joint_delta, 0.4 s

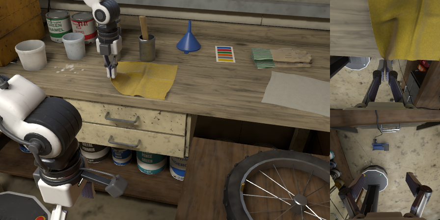R joints 125 0 68 0 -57 0, 679 -248 120, 0 0 -100, 0 -100 0, 96. L joints 139 18 107 -25 -35 99, 522 350 77, -2 0 -100, 100 0 -2, 2. Torso joints 659. Camera 910 -545 619, -17 79 -59, 98 21 0

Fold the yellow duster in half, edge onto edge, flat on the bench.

R499500499500500500500 L460464345603411411499
